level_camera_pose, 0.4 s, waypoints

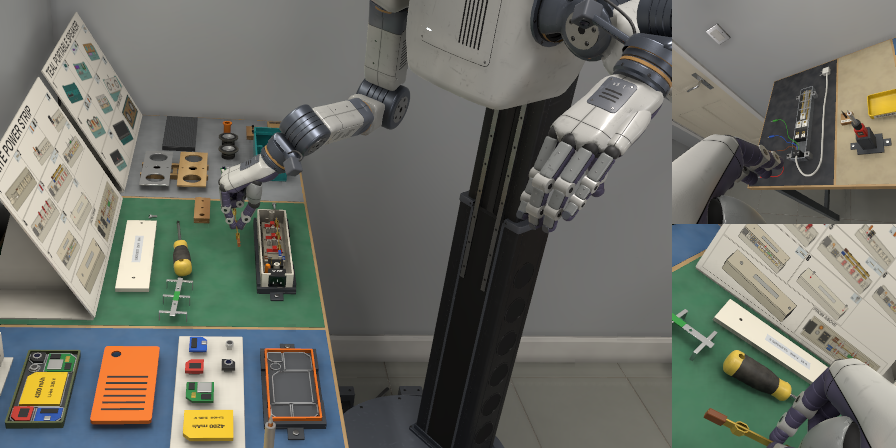R -111 765 1325, -5 100 -1, -100 -5 -5, 0, tips 15 41 124, 17 52 125, 6 45 63, -10 43 56, -22 42 51. L 284 381 771, 0 100 0, 78 0 62, 96, tips 15 12 123, 21 -106 124, 4 -106 125, -13 -107 122, -28 -104 102. Base. Camera 846, 5 49 87, 100 -10 0
R472691581495600499400495495000t500500500i500500500m500500500r500500500l500500500 L571595443500600500578500562096t500500500i500500500m500500500r500500500l500500500 B500500500

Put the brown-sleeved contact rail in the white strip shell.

R486696591490599500401490502000t500508497i502493497l501499500
